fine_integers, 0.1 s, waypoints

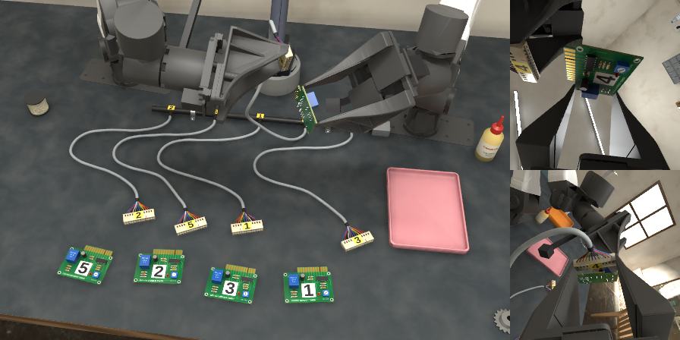R 272 58 297, -11 98 -14, 41 18 90, 51. L 331 122 279, 68 -65 33, 72 51 -48, 50. Camera 842 171 789, -60 -15 -79, -24 97 -1
27227,5760,29746,-3448,-21082,-17828,5129,33054,12217,27872,1502,13019,-11123,4979

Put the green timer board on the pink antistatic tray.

27221,5751,29608,-3394,-21145,-17818,4655,33064,12231,27874,1463,13036,-11084,4508
